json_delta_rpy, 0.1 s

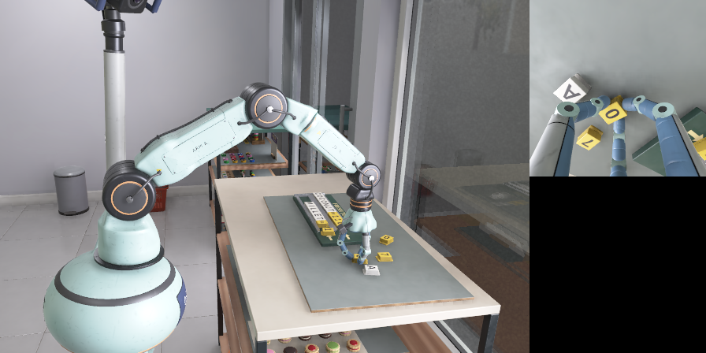R 604 57 27, 0 0 -100, -11 99 0, 25, tips 0 -21 147, 14 8 144, -19 14 147. Base. Camera 102 -1073 658, 19 93 -31, 98 -20 1

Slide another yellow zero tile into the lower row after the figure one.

{"arm": {"position": {"x": -0.3, "y": 1.2, "z": 7.7}, "rotation": {"roll": 0.0, "pitch": 0.0, "yaw": 0.5}, "grip": 0.07}}
